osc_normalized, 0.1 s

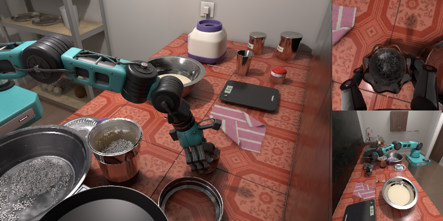R 766 230 41, 43 13 -89, 30 -96 0, 82, tips 0 -50 122, 19 44 123, 0 47 123, -19 44 123. Camera 913 -242 571, -39 70 -60, 88 48 -2

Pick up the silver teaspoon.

[0.000, 0.000, 0.000, 0.000, 0.000, 0.000, -0.25, 0.000, 0.038, 0.003, 0.000, -0.021, 0.000, 0.000, -0.022, 0.000, 0.000, -0.021, 0.000]
